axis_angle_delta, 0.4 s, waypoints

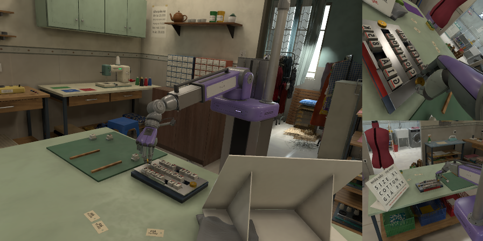R 744 80 59, 0 0 -100, 83 56 0, 18, tips 15 31 122, 24 62 123, 6 65 123, -8 29 64, -17 31 56. Base. Camera 1354 862 518, -68 -68 -27, -72 69 8

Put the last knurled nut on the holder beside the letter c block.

position: 0.0 0.1 -0.3; gripper: 0.3; thumb: 0.1 0.9 -0.3; index: -0.2 -0.5 -0.1; middle: 0.1 -0.6 -0.2; ring: 0.0 0.0 -0.1; little: 0.1 0.0 0.1
base: 0.0 0.0 0.0
